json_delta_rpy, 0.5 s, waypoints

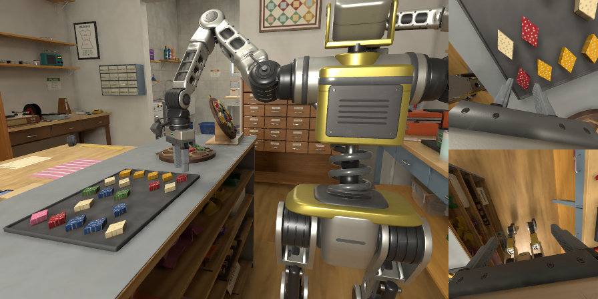R 394 -89 295, 0 0 -100, 0 -100 0, 110. L 19 481 55, 0 0 -100, 62 79 0, 41. Base. Camera -755 106 313, 93 28 -24, 29 -96 -1

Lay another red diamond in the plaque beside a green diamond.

{"right": {"position": {"x": 0.1, "y": -0.1, "z": -0.1}}, "left": {"position": {"x": 0.1, "y": 0.8, "z": -21.5}, "rotation": {"roll": 0.0, "pitch": 0.0, "yaw": -1.1}}, "base": {"forward": -0.1, "left": 0.0, "turn_left": 0.0}}
